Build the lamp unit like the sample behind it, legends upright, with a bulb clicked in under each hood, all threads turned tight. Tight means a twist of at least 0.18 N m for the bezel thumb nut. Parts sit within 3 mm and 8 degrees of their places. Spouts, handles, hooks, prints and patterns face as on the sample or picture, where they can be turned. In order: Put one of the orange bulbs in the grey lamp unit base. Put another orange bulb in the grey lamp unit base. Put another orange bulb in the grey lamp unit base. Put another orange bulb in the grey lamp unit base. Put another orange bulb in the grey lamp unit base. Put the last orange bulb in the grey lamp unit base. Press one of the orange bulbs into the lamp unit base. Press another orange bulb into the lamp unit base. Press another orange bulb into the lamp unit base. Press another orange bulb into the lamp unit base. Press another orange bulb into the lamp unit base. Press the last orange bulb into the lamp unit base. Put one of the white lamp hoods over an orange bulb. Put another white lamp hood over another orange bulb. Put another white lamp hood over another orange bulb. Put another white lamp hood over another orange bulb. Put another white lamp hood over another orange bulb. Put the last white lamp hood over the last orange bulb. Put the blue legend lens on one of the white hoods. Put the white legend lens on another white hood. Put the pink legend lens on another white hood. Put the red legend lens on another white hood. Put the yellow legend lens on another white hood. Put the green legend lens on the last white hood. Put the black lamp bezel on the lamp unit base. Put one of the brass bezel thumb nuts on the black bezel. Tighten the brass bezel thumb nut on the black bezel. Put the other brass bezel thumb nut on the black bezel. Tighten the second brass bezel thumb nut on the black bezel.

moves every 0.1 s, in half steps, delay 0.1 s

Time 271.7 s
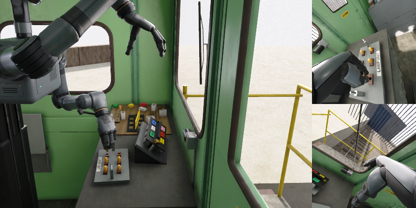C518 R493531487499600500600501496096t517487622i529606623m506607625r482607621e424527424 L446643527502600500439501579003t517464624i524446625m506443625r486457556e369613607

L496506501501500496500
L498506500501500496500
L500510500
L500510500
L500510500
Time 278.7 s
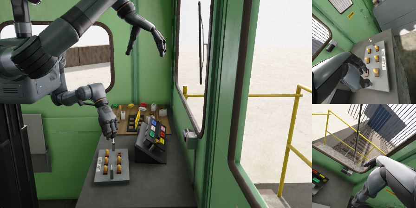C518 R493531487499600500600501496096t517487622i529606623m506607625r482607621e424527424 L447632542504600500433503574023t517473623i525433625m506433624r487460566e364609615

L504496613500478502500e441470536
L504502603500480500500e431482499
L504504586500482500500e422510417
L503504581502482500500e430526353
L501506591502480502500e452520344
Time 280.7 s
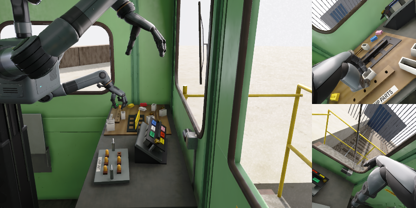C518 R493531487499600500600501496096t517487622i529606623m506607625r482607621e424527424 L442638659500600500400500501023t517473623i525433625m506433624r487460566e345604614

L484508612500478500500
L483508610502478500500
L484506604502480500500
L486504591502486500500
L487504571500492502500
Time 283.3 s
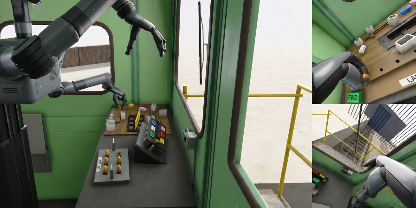C518 R493531487499600500600501496096t517487622i529606623m506607625r482607621e424527424 L438648692500600500402500482014t517469623i525438625m506439624r487460566e354602624

Li500505500m500505500
Lt500497500i499505500m500505500
Lt500497500i500505500m500505500
Lt500501501i499505500m500499500
Lt500498499i500501499m500501499
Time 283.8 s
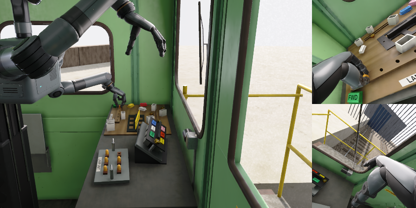C518 R493531487499600500600501496096t517487622i529606623m506607625r482607621e424527424 L438648692500600501402500482006t517468624i524445625m506444625r487460566e354602624

Lt501492498i500502499m500503498r500500498
Lt501490497i500502498m500504498r500500497
L500498500t501492498
L500494500i500504498m500505498r500500497
L500488500t500493498i500504499r500500497
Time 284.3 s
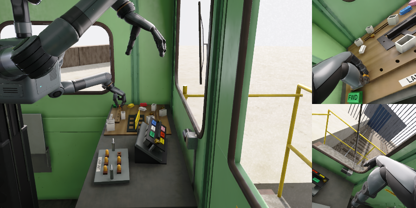C518 R493531487499600500600501496096t517487622i529606623m506607625r482607621e424527424 L438648692500600500402500482004t517466623i524445624m506444624r487460563e354602625

L500484500e502502498
L501478496r500500497
L506470485
L515466465
L526466437500502500500r500499498
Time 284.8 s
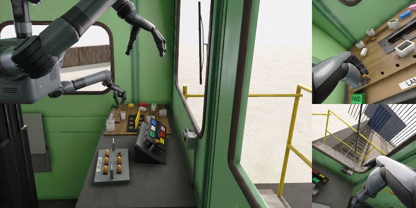C518 R493531487499600500600501496096t517487622i529606623m506607625r482607621e424527424 L439642690500600501402501482004t517466623i524446624m506444625r487460559e353602624

L533468414500506500500
L535470403500508500500t501491498m500505498
L536474397500510500500t501490497i500504499m500506498r500499499
L536474395500510500500t501489496i500505498m500506497
L534474395498510500500r500499499e503514471
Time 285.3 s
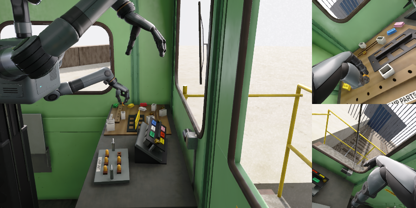C518 R493531487499600500600501496096t517487622i529606623m506607625r482607621e424527425 L448634665500600501401501488004t517465623i524445625m506444625r487459557e351605618

L532474396498512500500r500499499e506514473
L530474396500512500500t501489497
L528474394500512500500
L525474393498512500500
L521474393498512500500
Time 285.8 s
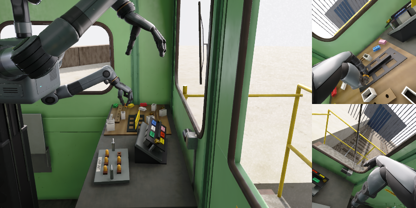C518 R493531487499600500600501496096t517487622i529606623m506607625r482607621e424527424 L456627637501600501400501498003t517465623i524446624m506445625r486457556e352608611

L519474394498512500500
L519474394498512500500
L517474392500512500500
L515474392500510500500e527512481
L513472391498510500500e531514481
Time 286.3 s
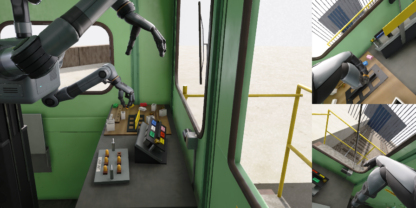C518 R493531487499600500600501496096t517487622i529606623m506607625r482607621e424527424 L461620605501600501400500510003t517465623i524446624m506445625r486457556e357611606

L511474391498512500500e534512484
L507476390500512500500e538510486
L505476390500512500500
L505478390498512500500
L502484388498512500500
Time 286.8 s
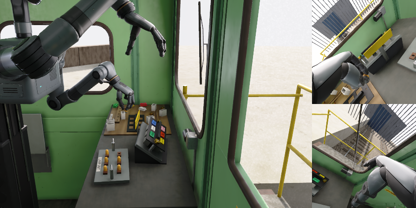C518 R493531487499600500600501496096t517487622i529606623m506607625r482607621e424527424 L463614578501600501402501519003t517465623i524446624m506445625r486457556e365613603

L500490387498512500500
L496494387500512500500e544504481
L495506391500512500500e542500495
L493522394498512500500e534500495
L493544406498512500500
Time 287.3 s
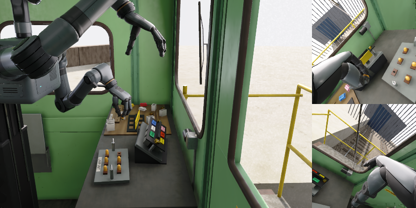C518 R493531487499600500600501496096t517487622i529606623m506607625r482607621e424527424 L462613548501600501404500529003t517465623i524446624m506445625r486457556e378615598

L492568422498510500500
L492586438498508500500
L494594452498508500500
L495584468
L497568484
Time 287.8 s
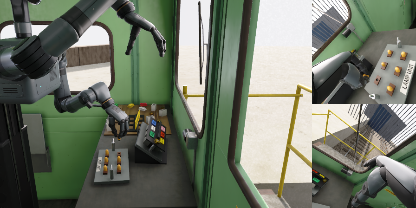C518 R493531487499600500600501496096t517487622i529606623m506607625r482607621e424527425 L460633530500600501407500537003t517465623i524446624m506445625r486457556e377615596

L499548496
L500526500t500493498i500502499m500505498
L500514500
L500510500
L500506502i500503499
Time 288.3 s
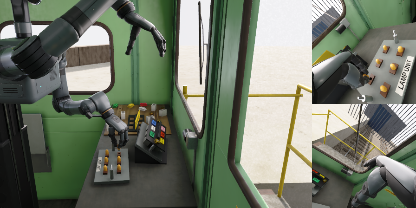C518 R493531487499600500600501496096t517487622i529606623m506607625r482607621e424527424 L460642529500600500407500538004t517466623i524445624m506444625r486457556e374615597

hold
hold
hold
L500502500502500498500
L500506498
L500508498503500495500
